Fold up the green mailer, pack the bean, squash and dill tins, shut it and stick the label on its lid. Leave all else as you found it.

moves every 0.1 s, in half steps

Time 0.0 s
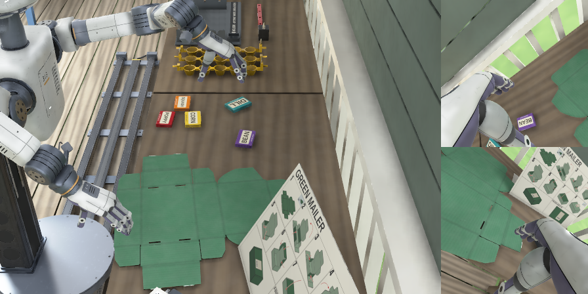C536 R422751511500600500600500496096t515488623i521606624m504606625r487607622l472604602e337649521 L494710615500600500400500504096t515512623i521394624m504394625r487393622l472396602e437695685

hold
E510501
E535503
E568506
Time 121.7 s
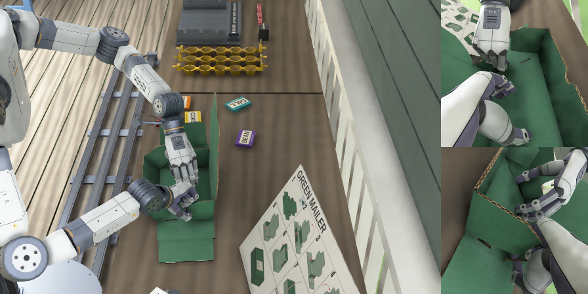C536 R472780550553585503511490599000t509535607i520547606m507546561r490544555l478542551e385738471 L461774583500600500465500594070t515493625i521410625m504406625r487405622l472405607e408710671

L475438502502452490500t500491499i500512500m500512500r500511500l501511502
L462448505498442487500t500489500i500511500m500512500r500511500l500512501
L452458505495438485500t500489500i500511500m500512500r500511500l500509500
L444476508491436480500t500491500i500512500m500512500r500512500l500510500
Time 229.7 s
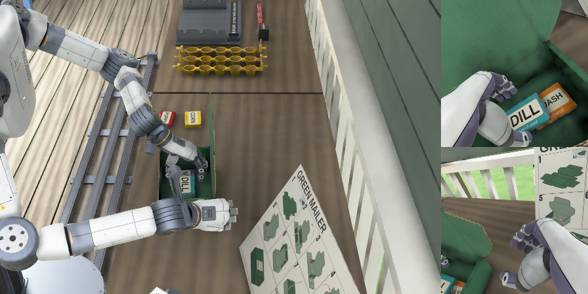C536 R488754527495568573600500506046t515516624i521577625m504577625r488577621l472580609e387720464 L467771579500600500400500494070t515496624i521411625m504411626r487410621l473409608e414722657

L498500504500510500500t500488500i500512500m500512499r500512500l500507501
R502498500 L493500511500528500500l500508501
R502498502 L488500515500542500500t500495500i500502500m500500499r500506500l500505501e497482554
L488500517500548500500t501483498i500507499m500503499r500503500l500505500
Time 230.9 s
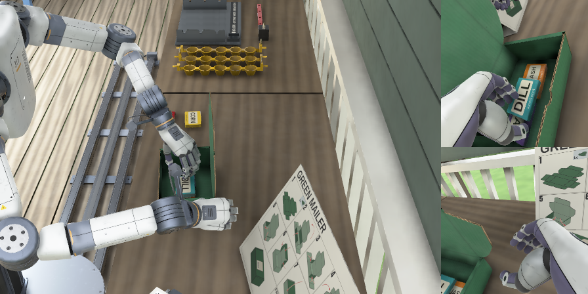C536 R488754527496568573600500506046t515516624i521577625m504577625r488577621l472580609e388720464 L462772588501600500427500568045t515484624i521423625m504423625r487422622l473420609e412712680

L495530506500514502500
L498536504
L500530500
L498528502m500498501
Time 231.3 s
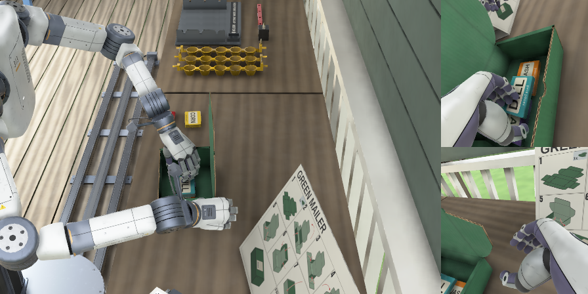C536 R488753527496568573600500506046t515516624i521577625m504577625r488577621l472580609e388720464 L462775588501600498431502573044t515484624i521425624m504425624r487422622l473420609e411713680

Li500497501m500497501
Lm500496501
Li500496502
Lm500495502
Li500495502m500495502
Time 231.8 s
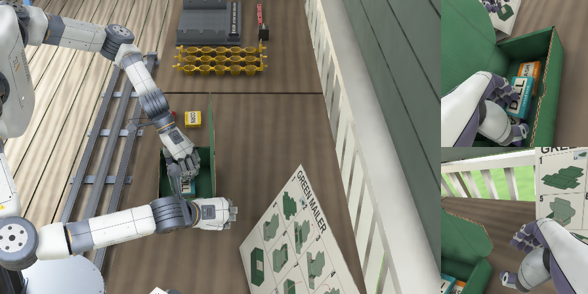C536 R488753527496568573600500506046t515516624i521577625m504577625r488577621l472580609e388720465 L462775588502600497432503573044t515484624i521426625m504424625r487422622l473420609e410713681

R508504499 Li501494502
L498528504
Li501493501m500496501
Lm500496501
Li501492501
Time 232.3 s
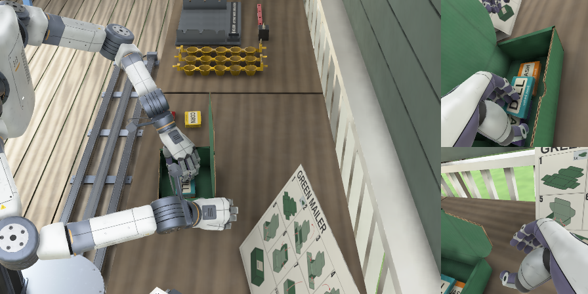C536 R488753527496568573600500506046t515516624i521577625m504577625r488577621l472580609e388721465 L462775588502600497431503573045t515484624i521425625m504423625r487422622l473420609e410713681

R504504504
R499504532 Li501492501
R494504558 Li501491501
R492504561
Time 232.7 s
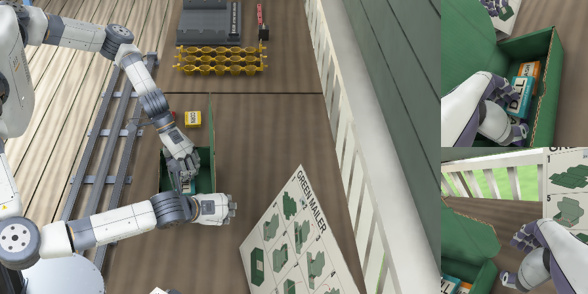C536 R487754533496569573600500506046t515516624i521577625m504577625r488577621l472580609e389721466 L462775588502600497431503573045t515484624i521425625m504422625r487422622l473420609e410713681

R491504549502500500500
R475504526 Li501490500
R459506506e471482473
R450510499500508502500e459474466
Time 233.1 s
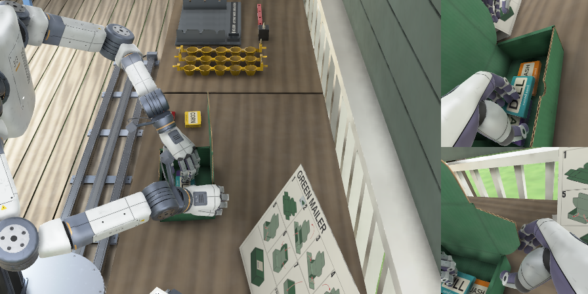C536 R481754540496568573600499506047t515516624i521579626m504577625r488577621l472580609e386721464 L462775588502600497432503573045t515484624i521424625m504422625r487422622l473420609e410713681

R447514505500516502500e457482471 Li500490501m499498502
R454512519500522502500 Li500491501
R463506532500524502500i500495499
R477498544500526500500i500493499 Li500493501
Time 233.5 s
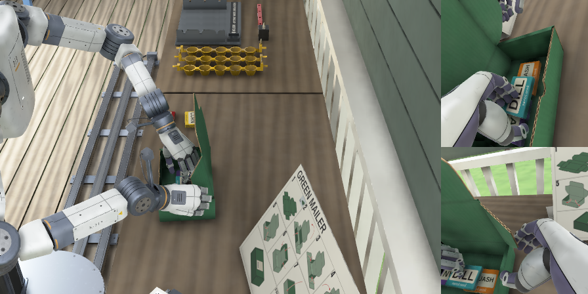C536 R472755543506568573600500491048t515516624i521582625m504577625r488577621l472580609e378721461 L462775588502600497432504573047t515484624i521420625m504423625r487422622l473420609e410713681

R489494551500528500500 L498528504i500494501
R502490557502532500500i500493500 Li500496501m500497502
R514488558502532500500i500493500
R524490559500534500500 Li500498501
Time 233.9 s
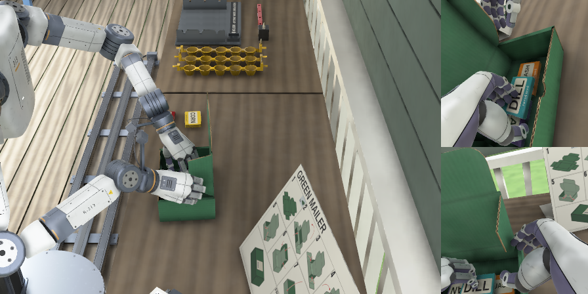C536 R471753553522568570595500469046t515516624i520576625m504577625r488577621l472580609e375737474 L462775588503600497432504573048t515484624i521418626m504423625r487422622l473420609e410713681

R533492556500534500500 Li500499500
R537498552500530500500i501499500 Li501500500
R540504544500528500500e529540589 Li500501500m501497502
R537508536500526502500i502502500e526530579 Li500502500
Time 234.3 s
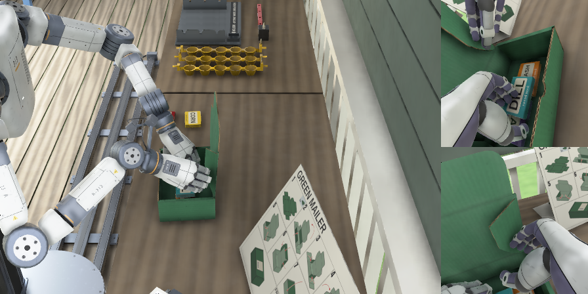C536 R478752563538568563586500449044t515516624i521572625m504577625r488577621l472580609e380749493 L462775588503600497432504573048t515484624i521418626m504423625r487422622l473420609e410713681

R535510530500524502500i501503500e523524573 Li500503500
R532512525500520500500i501504501e518516560 Li500503500
R528512519500516500500i501505501 Li500504500m500496502
R519510510 Li500505500
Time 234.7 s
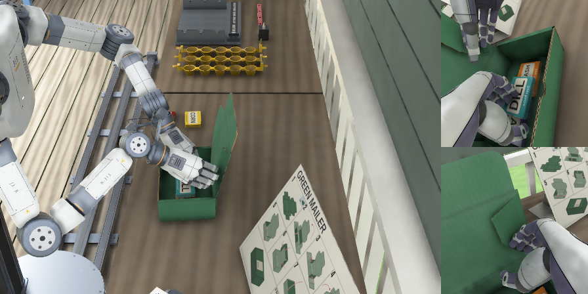C536 R483753568547567557577500436044t515516624i521573625m504577625r488577621l472580609e383753506 L462775588503600497432504573047t515484624i521419626m504423625r487422622l473420609e410713681

R512508505500504502500i501506501 Lm500495502
Ri500506501 Li500506500
Ri500507501 Li500507500
R508506503498498502500i500507501 Li499508500
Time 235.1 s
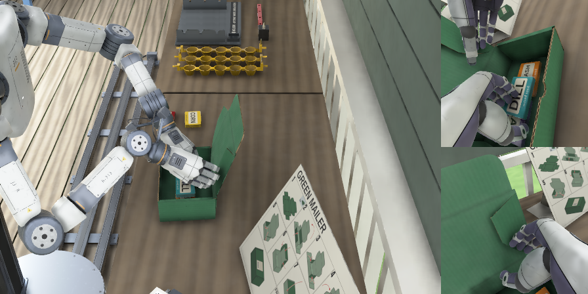C536 R484753568549567556575500434045t515516624i521574625m504577625r488577621l472580609e384753507 L462775588503600497431504573047t515484624i521419626m504423625r487422622l473420609e410713681

Ri500508500
Li499509500m501494502
Ri500508500 Li500509499
Ri500508501 Li500510499
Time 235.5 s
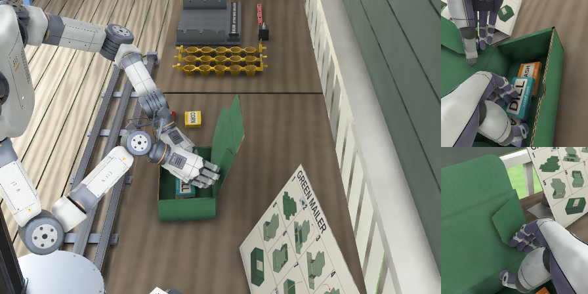C536 R484753568548568556576499435045t515516624i521575625m504577625r488577621l472580609e384753507 L462775587503600497432504573048t515484624i521420626m504421625r487422622l473420609e410713680

hold
Ri501509501 Li500508499m500497502
hold
Lm499498502
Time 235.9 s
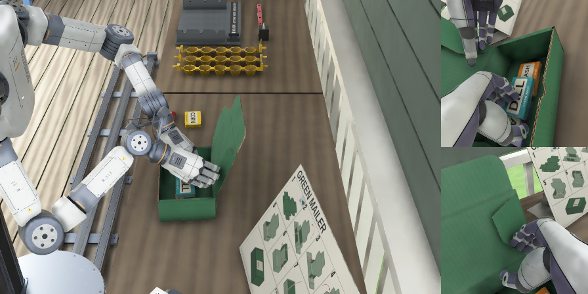C536 R484753568548568556576499435046t515516624i521576625m504577625r488577621l472580609e384753507 L462775587503600497432504573045t515484624i521426625m505421625r487422622l473420609e410713680

Li500504500
R493504489500492502500 Li500502500m499499502
R471498473500478502500i500509500 Li500501500
R457498453500468502500i500508500 Li500499500
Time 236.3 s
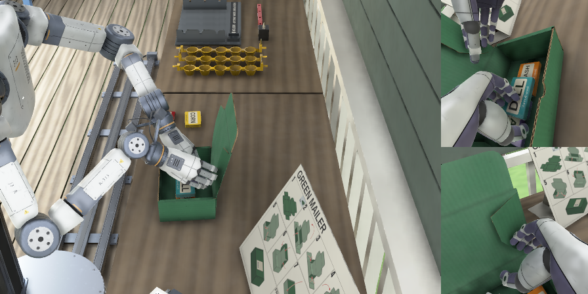C536 R480753566544568559580500440048t515516624i522581626m504577625r488577621l472580609e381752501 L462775587503600497432504573044t515484624i521428625m504421625r487422622l473420609e410713680

R456500441500464502500i500504500 Lm500500502
R462506436498464502500i500501500 L497520506i500497501
R471510431498466502500i500498500e470422378 L497506508i500496501
R470506441490460503500i500494500 L497476506i500496501
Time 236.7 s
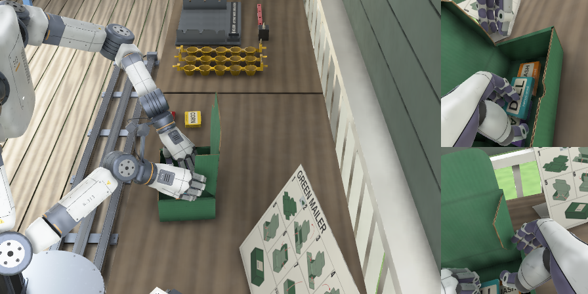C536 R471753553528569567592500462050t515516624i521584626m504577625r488577621l472580609e374741477 L461775588502600498432502573046t515484624i521425625m504420626r487422622l473420609e410713681

R460496460478450504500i500494500 L498440504i500497500m499502501
R450490477468442503500i500495500 L501416510500498504500m499502499
R449492489464442502500 L501420530495494506500e499454534
R461496510462442500500 L503444565487490511500m500501499e476462560
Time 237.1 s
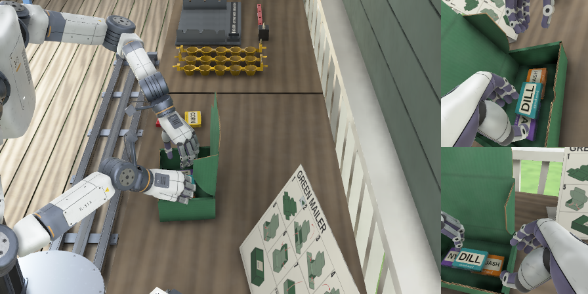C536 R461753547502582557600498500046t515516624i521578626m504577625r488577621l472580609e377719460 L461761591499600498430500571046t515484624i521423626m503422626r487422622l473420609e411705685

R478500538460440494500 L506468599480484518500
R493504566461440490500 L506488621476482522500m501500499
R502506583461442486500 L507492629471480523500
R508516583463444484500 L511492626470476523500
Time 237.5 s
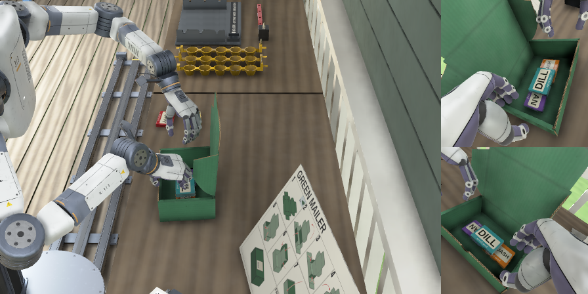C536 R457754558489595529591497542046t515516624i521577626m504577625r488577621l472580609e392720466 L462756613486597480422501562046t515484624i521422625m504422625r487422622l473420609e398702702

R510530575466446482500 L516494618468470521500
R514552560472450481500 L527496593468466519500
R520574542478454482500 L536498560468462515500e468502521
R520582524486462484500 L543500535469456511500e481506510
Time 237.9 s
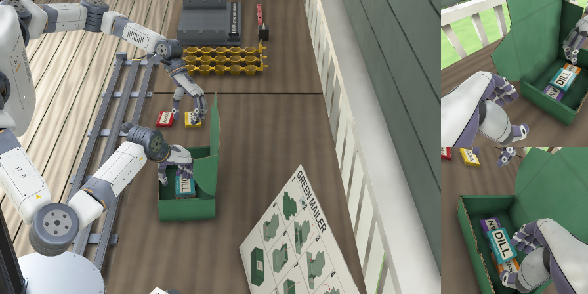C536 R461764570496600505569500573046t515516624i521577626m504577625r488577621l472580609e404725479 L467754632482587454409503541046t515484624i521422625m504422625r487422622l473420609e387702711

R513570513491476491500 L550502521469450509500
R505558507496488496500 L555502516467446509500
R502546502 L555502514465446508500
R500532498 L541502508473460505500
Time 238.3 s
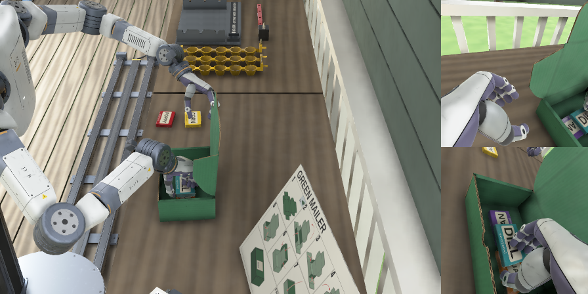C536 R463775572500600501559499580045t515516624i521576625m504577625r488577621l472580609e404728483 L477754635496575433400502508046t515484624i521422625m504422625r487422622l473420609e385705711

R497532494 L522504502488480503500
Ri500504501m500501501
R497530494m500502501
Ri499505501
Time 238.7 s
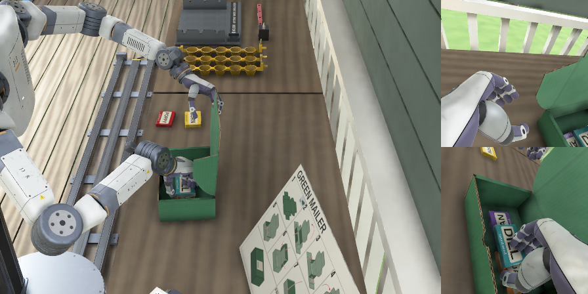C536 R463775572502600503559496580044t515516624i521574624m504576624r488577621l472580609e403728483 L481753636504568427400500495046t515484624i521422625m504422625r487422622l473420609e385706710

Ri499506501
Ri499507502m500503502
L508504501
Ri500508502 L508506503
Rm501503502
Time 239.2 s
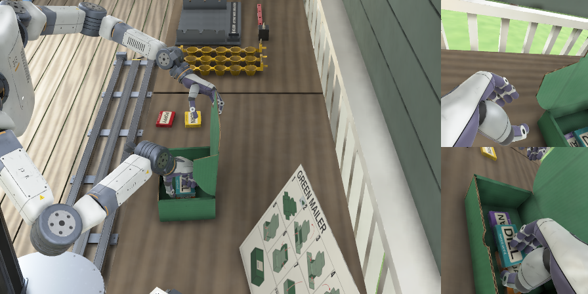C536 R463775572502600504559496581044t515516624i521575625m504577625r488577621l472580609e403728482 L481753636504568427400501495046t515484624i521422625m504422625r487422622l473420609e385706710

Ri500509501
hold
Rm501503502 L506504499
Ri499510501 L507504473
Rm501504502 L506504442500498502500
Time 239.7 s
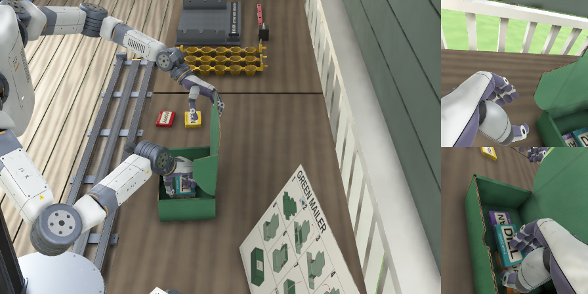C536 R463775572503600503559496580045t515516624i521575625m504577625r488577621l472580609e403728482 L482754632504568427400500495046t515484624i521422625m504422625r487422622l473420609e386706710

Ri499511501 L503502434
L500502446
Ri499512501 L481504468
L463506488e476504514
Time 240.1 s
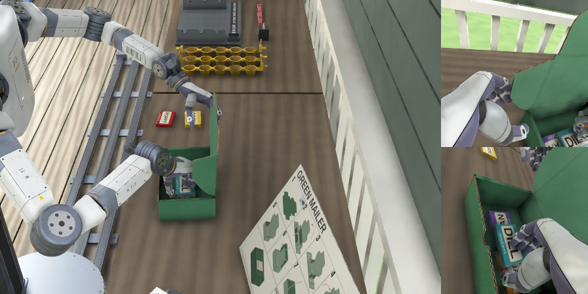C536 R463775572503600504559496581046t515516624i521577626m504577625r488577621l472580609e403728482 L478754622505568427400500494046t515484624i521422625m504422625r487422622l473420609e389708707

L450510493500494500500e464512516
Rm500504501 L449514487500488502500i500502500
Ri500508500 L456512477500480502500
Ri500506500 L467508466500474500500i500505500
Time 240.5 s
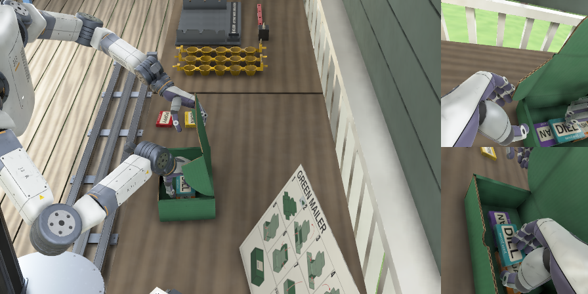C536 R463775572503600504559495580051t515516624i520585626m505578625r488577621l472580609e403728482 L468755619513569428402500483048t515484624i521419626m504422625r487422622l473420609e381714709

Ri500502500 L482502456500472500500i500506499
Ri500498500 L493496447500472500500i500506499
Ri501495500 L506490442500470500500i500505499
Ri501493500m499503503 L516488439498468502500i501504500
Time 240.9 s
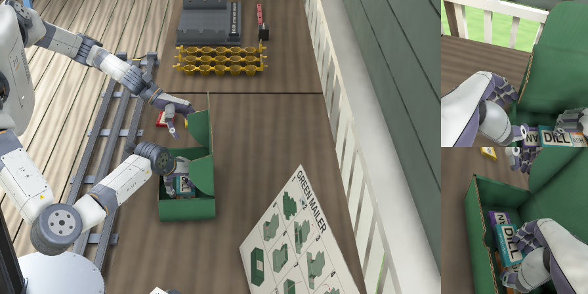C536 R463775573503600504559495580051t515516624i520587625m505577624r488577621l472580609e403728482 L468753610528569433408500461045t515484624i520424625m504422625r487422622l473420609e379728699

Ri501491500 L528490443498468502500e538550421
Ri501489500 L538492446500468500500e545542416
Ri501488500 L541498450500470500500e543536412
Ri501488500m499505503 L543502454500470500500i501499500e537528415
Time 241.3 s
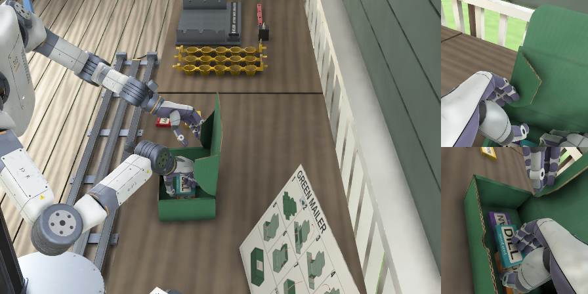C536 R463775573503600504559495580048t515516624i521583625m504576625r488577621l472580609e403729483 L475752600543568441419500441044t515484624i521427625m504422625r487422622l473420609e387738683

Ri500488500 L542506462502474500500i501498501
Ri500488499m499506503 L539508470502476500500i501497501
Ri500489499 L534512477500480500500i501496501
Ri500489499 L530512483500484500500i501496500
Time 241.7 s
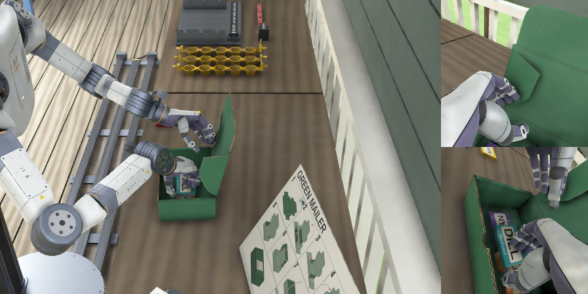C536 R463775573503600504559495580045t515516624i521576625m504576625r488577621l472580609e403728483 L481753595553568449430500428044t515484624i521426625m504422625r487422622l473420609e392741669

Rm500506503 L521510490500490502500i500495500
Rm500507503
Ri500494500 Li500494501
Ri499495500 L508508497i501493501
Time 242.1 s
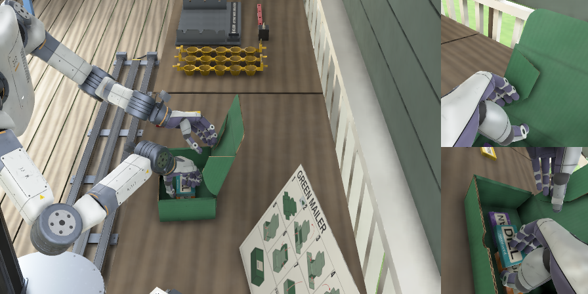C536 R463775573503600503559495580044t515516624i522574625m504577625r488577621l472580609e403728483 L483753595555568451433500426044t515484624i521426625m504422625r487422622l473420609e393742665

Ri499496500
Ri499497499 Li501493501
Rm500507502 L506508499502502502500
Ri499498499 L487502509502512502500i500493501
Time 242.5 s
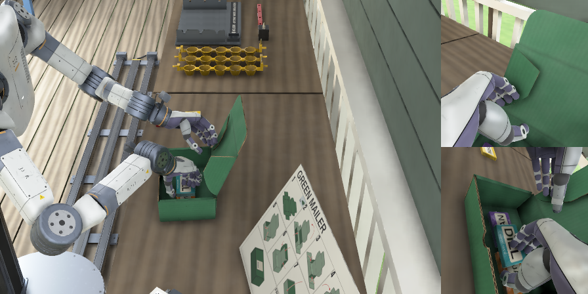C536 R463775573503600503559496580044t515516624i521573625m504577625r488577621l472580609e403728483 L482753594554568450432500427046t515484624i521423626m504422625r487422622l473420609e393742665

Ri500500501 L464498522502524502500
Ri500500501 L454498540500532502500i500494500e462482593
Ri500501501 L453500549500536502500e459470606
R497520492 L460506560500534500500i500498500e453462606
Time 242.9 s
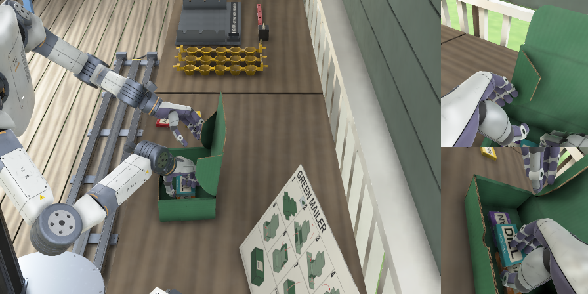C536 R463775573503600503559496580045t515516624i521574625m504578625r488577621l472580609e403728482 L471752602542568440418500443048t515484624i521418626m504422625r487422622l473420609e387739681

R495506489i500502501 L469508567500532502500i500500499e453454602
R493476489i500502500 L481478564506538505500i500504500e478426598
R489438487496500504500 L491434553514546505500i500505500e507394591
R488418479504496500500m500497499 L498400536524548500500
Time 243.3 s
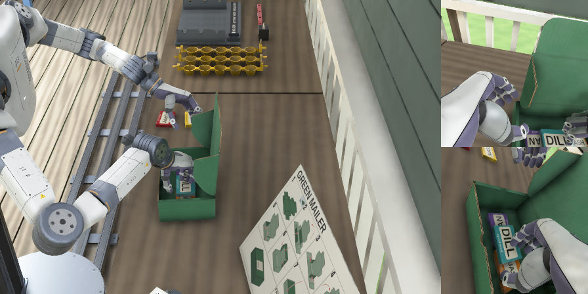C536 R461767570501600501559499581049t515516624i521576625m504584627r488577621l472580609e404726480 L467744615522573435405501469047t515484624i521422626m504422625r487422622l473420609e382724702

R483426466512488499500i500501500m500495498 L507388515533546495500
R479458450524476498500m500494498 L516392486541534488500
R481480434536468498500 L528394463548524479500
R483496428543464496500 L532406447551516475500e594442449
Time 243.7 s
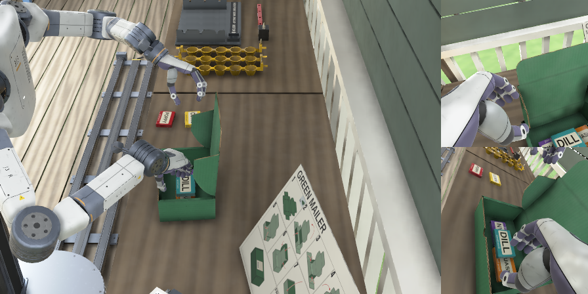C536 R457758560500598521543481588046t515516624i521577625m504578625r488577621l472580609e397717468 L471722612518588456402517494046t515484624i521423626m504422625r487422622l473420609e395707703

R487500430543464494500e436496459 L534414447547512473500
R493506435543464490500e445532490 L534426445545510474500
R502512444544462486500e462554516 L543442436544508478500
R511522451544462482500 L552460423542504482500
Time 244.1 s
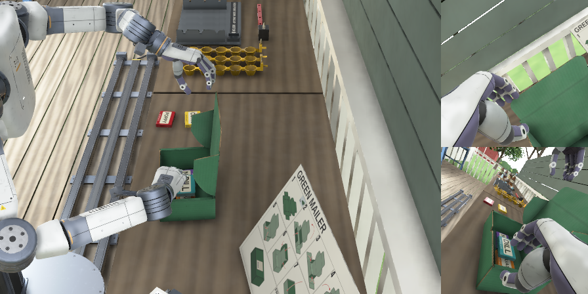C536 R456759548498587549516451586046t515516624i521577625m504577625r488577621l472580609e385721464 L480708600532594485406533509046t515484624i521423626m504422625r487422622l473420609e413695688

R518530458542464482500 L559482414538502486500
R515538467536470484500 L556496421531500491500
R510544485521480488500 L533500455519498496500
R502550496509490495500
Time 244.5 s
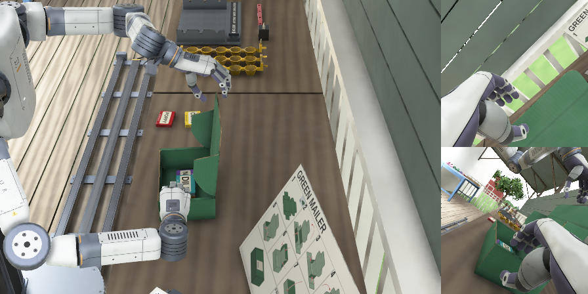C536 R459767543496574567496433574046t515516624i521577625m504577625r488577621l472580609e388732474 L489707587537593503408536515046t515484624i521423626m504422625r487422622l473420609e424688669

R500546502 L498500504498500498500
R500534502
R500524502
R500522502i500496500
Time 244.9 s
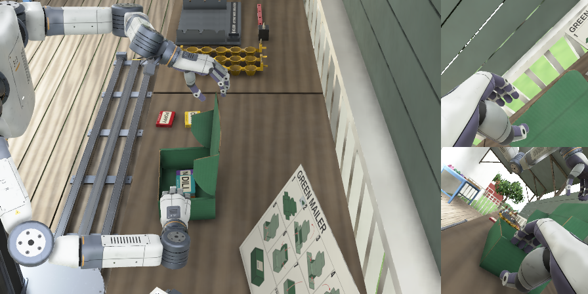C536 R459771543496573569495431573050t515516624i521582625m504581625r488579621l472580609e390734477 L488706588538593502408537515046t515484624i521423626m504422625r487422622l473420609e424689669

Rm500495500r499499501
Ri500493500m501493500
Ri500492500 L506506501t500495500i500506500m500505500r500505500l500504500
Ri500491500m500492500 L510516501
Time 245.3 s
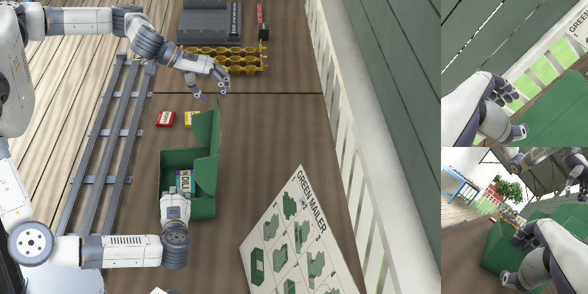C536 R459770543496572569495431572050t515516624i521581625m504581625r487579622l472580609e390734477 L489707588538593502408537515042t515482624i521425626m504425625r487424622l472422609e424689669

Rm500491500r500498500 L514528499i500506500r500505500l500504500
Ri500490499 L516532502t500496500i500506500m500505500r500505500l500504500e498508502
Rm500490499 L516532502t500496500i500506500r500505500l500504500
Ri500490499r500498499 L512522501t500496500i500506500m500504500r500505500l500504500
